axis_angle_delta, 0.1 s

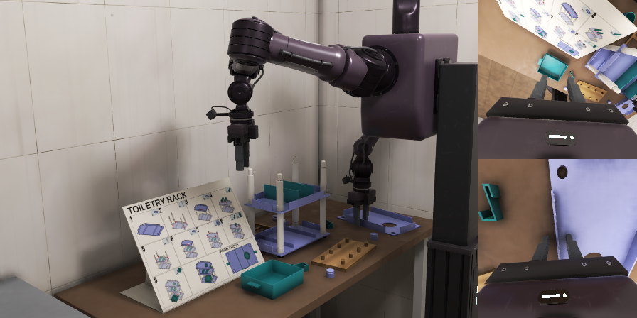R 350 -370 19, 0 0 -100, -27 -96 -1, 34. L 415 268 352, 0 0 -100, 34 -94 0, 40. Base. Camera -526 1471 685, 61 -77 -20, -79 -62 -3

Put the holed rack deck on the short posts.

right position: 0.0 0.0 0.0; gripper: 0.0
left position: 0.0 0.0 0.0; rotation: -0.95 -0.31 -0.03 0.1
base: 0.0 0.0 0.0
